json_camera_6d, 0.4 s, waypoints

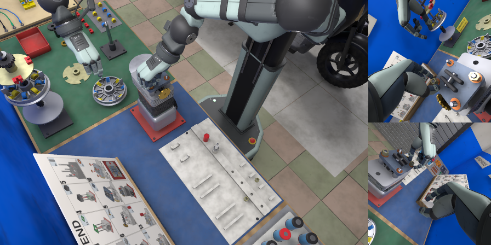R -248 -150 741, -3 48 88, 60 71 -37, 11, tips 13 23 104, 13 56 106, 5 37 63, -8 34 56. L -99 -113 766, -4 48 88, 89 -38 25, 11, tips 12 -23 104, 12 -56 105, 5 -37 62, -8 -34 56. Base. Camera 880, 4 -48 -88
{"right": {"position": [-0.248, -0.150, 0.741], "rotation": [0.799, -0.515, 0.309, 0.600, 0.712, -0.365], "gripper": 0.011, "thumb": [0.013, 0.023, 0.104], "index": [0.013, 0.056, 0.106], "middle": [0.005, 0.037, 0.063], "ring": [-0.008, 0.034, 0.056]}, "left": {"position": [-0.099, -0.113, 0.766], "rotation": [-0.450, -0.791, 0.416, 0.892, -0.377, 0.248], "gripper": 0.011, "thumb": [0.012, -0.023, 0.104], "index": [0.012, -0.056, 0.105], "middle": [0.005, -0.037, 0.062], "ring": [-0.008, -0.034, 0.056]}, "base": [0.000, 0.000, 0.000]}

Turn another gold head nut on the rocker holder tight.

{"right": {"position": [-0.248, -0.151, 0.741], "rotation": [0.800, -0.515, 0.309, 0.600, 0.711, -0.367], "gripper": 0.011, "thumb": [0.013, 0.023, 0.104], "index": [0.013, 0.056, 0.106], "middle": [0.005, 0.037, 0.063], "ring": [-0.008, 0.033, 0.055]}, "left": {"position": [-0.099, -0.114, 0.766], "rotation": [-0.448, -0.791, 0.417, 0.893, -0.376, 0.246], "gripper": 0.005, "thumb": [0.012, -0.027, 0.104], "index": [0.012, -0.051, 0.105], "middle": [0.005, -0.037, 0.062], "ring": [-0.008, -0.034, 0.056]}, "base": [0.000, 0.000, 0.000]}
